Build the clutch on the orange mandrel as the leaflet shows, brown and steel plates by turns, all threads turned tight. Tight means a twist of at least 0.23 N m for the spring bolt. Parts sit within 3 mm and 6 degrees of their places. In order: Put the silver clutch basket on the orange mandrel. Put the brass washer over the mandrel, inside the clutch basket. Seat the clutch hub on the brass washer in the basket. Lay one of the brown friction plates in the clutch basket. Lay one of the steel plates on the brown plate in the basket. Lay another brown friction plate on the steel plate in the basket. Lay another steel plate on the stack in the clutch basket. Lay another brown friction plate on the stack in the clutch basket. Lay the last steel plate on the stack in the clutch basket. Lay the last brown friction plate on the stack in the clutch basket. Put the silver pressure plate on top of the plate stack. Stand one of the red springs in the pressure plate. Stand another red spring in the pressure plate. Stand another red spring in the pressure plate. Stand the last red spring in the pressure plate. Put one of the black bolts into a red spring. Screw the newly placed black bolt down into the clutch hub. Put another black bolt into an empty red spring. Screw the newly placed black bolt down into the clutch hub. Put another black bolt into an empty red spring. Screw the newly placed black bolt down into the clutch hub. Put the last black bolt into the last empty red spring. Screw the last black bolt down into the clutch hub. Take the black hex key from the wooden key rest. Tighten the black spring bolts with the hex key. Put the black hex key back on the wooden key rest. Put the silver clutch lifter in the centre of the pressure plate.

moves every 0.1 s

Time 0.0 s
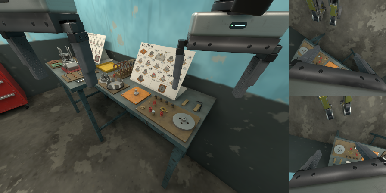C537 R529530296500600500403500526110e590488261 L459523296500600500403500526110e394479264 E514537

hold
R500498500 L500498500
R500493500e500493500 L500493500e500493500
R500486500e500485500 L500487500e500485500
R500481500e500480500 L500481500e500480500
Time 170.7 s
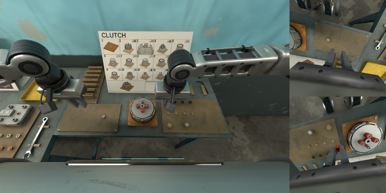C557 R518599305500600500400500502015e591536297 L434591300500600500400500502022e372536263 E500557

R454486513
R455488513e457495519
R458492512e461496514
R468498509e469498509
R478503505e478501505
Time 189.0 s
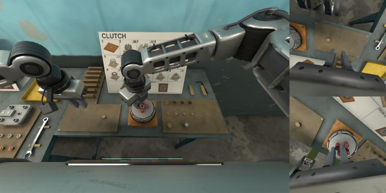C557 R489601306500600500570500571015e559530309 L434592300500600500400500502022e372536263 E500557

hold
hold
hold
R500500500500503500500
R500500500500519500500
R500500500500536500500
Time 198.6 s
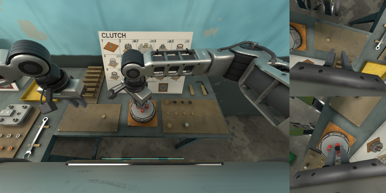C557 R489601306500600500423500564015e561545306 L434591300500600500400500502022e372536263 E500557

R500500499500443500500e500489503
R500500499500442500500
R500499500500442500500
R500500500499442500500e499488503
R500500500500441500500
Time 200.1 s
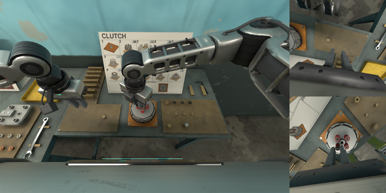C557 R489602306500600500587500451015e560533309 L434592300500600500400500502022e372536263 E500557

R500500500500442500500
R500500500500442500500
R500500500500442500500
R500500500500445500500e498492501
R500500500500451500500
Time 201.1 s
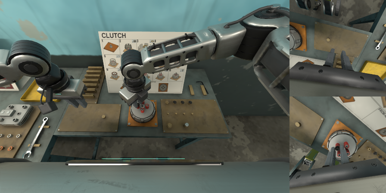C557 R489601306500600500570500571014e559529309 L434591300500600500400500502022e372536263 E500557

hold
hold
hold
R500500500500503500500
R500500500500518500500
R500500500500536500500
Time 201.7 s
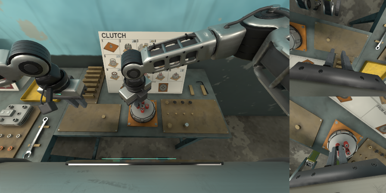C557 R489601306500600500578500562009e559529309 L434591300500600500400500502022e372536263 E500557

R500500500500548500500
R500500500500555500500e501502500
R500500500500558500500
R500500500500558500500
R500500500500558500500
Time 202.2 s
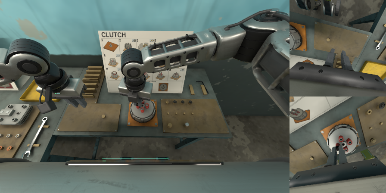C557 R489600306500600500594500466009e560531309 L434590300500600500400500502022e372536263 E500557

R500500500500559500500
R500500500500559500500e500505499
R500500500500558500500
R500500500500558500500
R500500500500559500500e500506499
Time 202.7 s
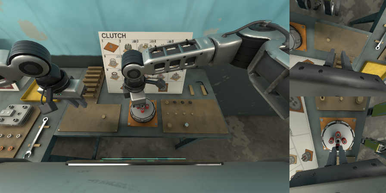C557 R489601306500600500511500401009e560535308 L434591300500600500400500502022e372536263 E500557

R500500500500558500500
R500500500500558500500
R500500500500559500500e500506499
R500500500500559500500
R500500500500558500500
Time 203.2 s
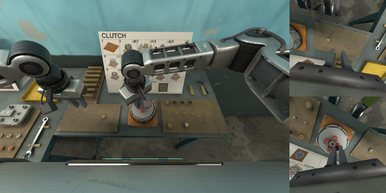C557 R489601306500600500416500446009e561539308 L434591300500600500400500502022e373536263 E500557

R500501500500558500500
R500501500500558500500e500509498
R500501500500558500500
R500501500500558500500
R500501500500558500500e501508498
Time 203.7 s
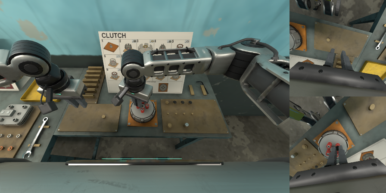C557 R489601306500600500414500551009e561544306 L434591300500600500400500502022e372536263 E500557

R500501500500553500500
R500501500500544500510
R500500500500525500506
R500501500500508500500
hold
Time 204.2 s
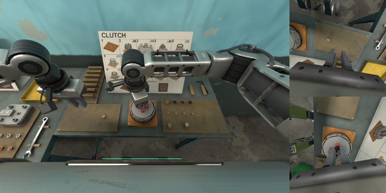C557 R489601306500600500461500592015e561547306 L434591300500600500400500502022e372536263 E500557

R500500499500497500500
R500500499500481500500
R500500500500464500500
R500500500500452500500e500489503
R500499500500445500500
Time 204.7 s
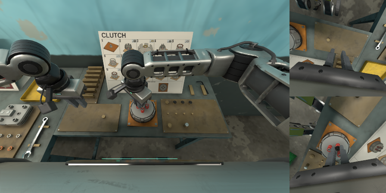C557 R489601306500600500423500564015e561545306 L434591300500600500400500502022e372536263 E500557

R500499500500442500500
R500500500500441500500
R500500500500441500500e499488503
R500500500500442500500
R500500500499442500500
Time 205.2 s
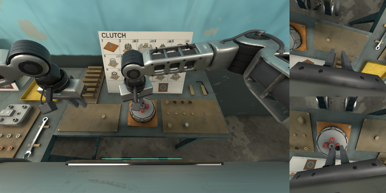C557 R489601306500600500408500460015e561539308 L434591300500600500400500502022e372536263 E500557

R500500500499442500500
R500500500500442500500
R500500500500442500500e498489502
R500500500500441500500
R500500501500441500500
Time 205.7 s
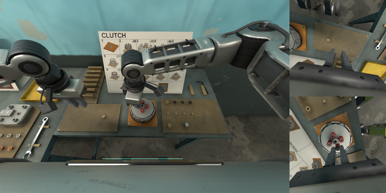C557 R489601306500600500495500400015e560535309 L434591300500600500400500502022e372536263 E500557

R500500500500442500500
R500500500500442500500
R500500500500442500500e499492501
R500500500500442500500
R500500500500441500500
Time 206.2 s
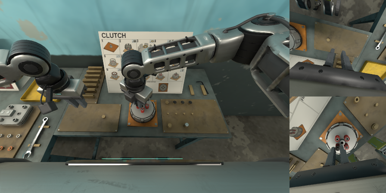C557 R489601306500600500587500451015e560532309 L434591300500600500400500502022e372536263 E500557

R500500500500441500500
R500500500500442500500
R500500500500443500500e499492501
R500500500500448500500
R500499500500456500500
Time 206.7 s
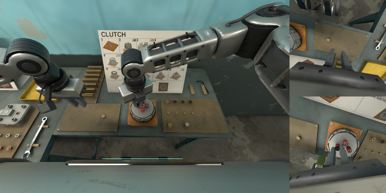C557 R489600306500600500585500553015e559528309 L434590299500600500400500502022e372536263 E500557

R500499500500474500500
R500500500
hold
hold
R500500500499500500485
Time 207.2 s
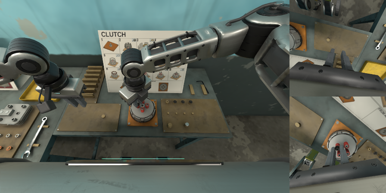C557 R489600306500600500570500571015e559527309 L434590300500600500400500502022e372536263 E500557

hold
R500500500500500500500
hold
R500501500500510500500
R500501500500528500500
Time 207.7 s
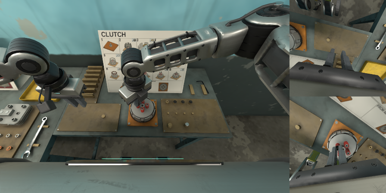C557 R489600306500600500578500562008e559528309 L434590300500600500400500502022e372536263 E500557

R500501500500543500500
R500501500500553500500
R500501500500557500500e500501500
R500501500500558500500
R500501500500559500500
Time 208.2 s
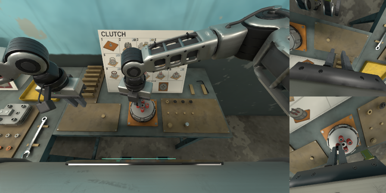C557 R489600306500600500594500466008e560529309 L434590300500600500400500502022e372536263 E500557

R500501500500559500500
R500501500500558500500
R500501500500559500500
R500501500500559500500e500505499
R500501500500558500500
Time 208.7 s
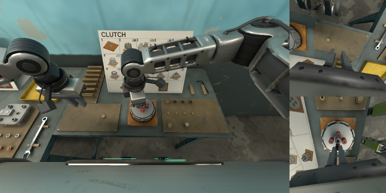C557 R489601306500600500511500401008e560534309 L434590300500600500400500502022e372536263 E500557

R500501500500558500500
R500501500500559500500e501505500
R500501500500559500500
R500501500500558500500
R501501500500558500500
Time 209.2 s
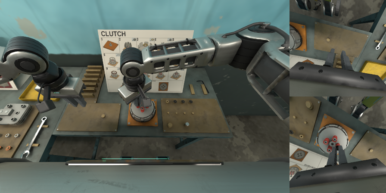C557 R489600306501600500416501446008e560536308 L434589300500600500400500502022e372536263 E500557

R501501500500558500500
R500501500500559500500e502507498
R500501499500559500500
R500501499500558500500
R500501500500558500500e502509498
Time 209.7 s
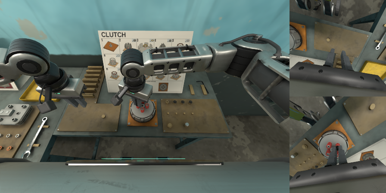C557 R489600306501600500414500551008e561541307 L434590300500600500400500502022e372536263 E500557

R500501500500555500500
R500501499500550501500
R501501499500536500500
R501501499500517500500
hold
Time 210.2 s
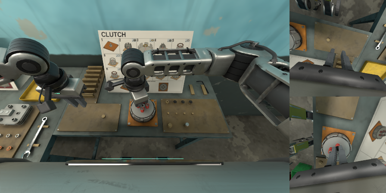C557 R489600306500600501462499592009e561545306 L434590300500600500400500502022e372536263 E500557

hold
R501501499499499499511
hold
hold
R500500499500500500500
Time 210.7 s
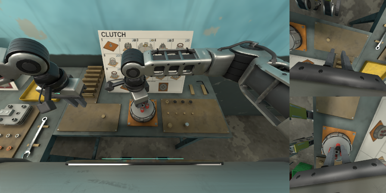C557 R489601306500600500461500592020e561545306 L434590300500600500400500502022e372536263 E500557

R500499500
R501496500
R504491501500497500504
R513489504500486500500e514489501
R524490507500474500500e526487499
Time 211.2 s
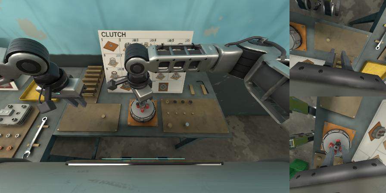C557 R494597307500600500448500586024e564543306 L434590300500600500400500502022e373536263 E500557

R537496510500464500500e536487495
R546503512500459500500
R549508512499457500500
R548511512499457500500
R548513512500461500500
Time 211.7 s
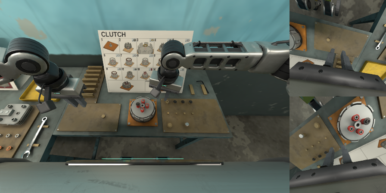C557 R519600313500600500403500525024e587538300 L434590300500600500400500502022e372536263 E500557

R546514511500468500500
R540513510500481499500
R531511508500493499500e521496485
R519507505
R509503503
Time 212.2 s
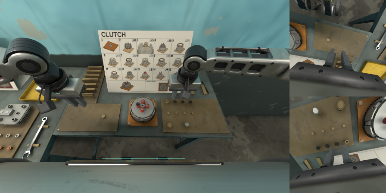C557 R535605318500600500400500502024e600537290 L434590300500600500400500502022e372536263 E500557

R504501501
hold
hold
R499500500
hold
hold
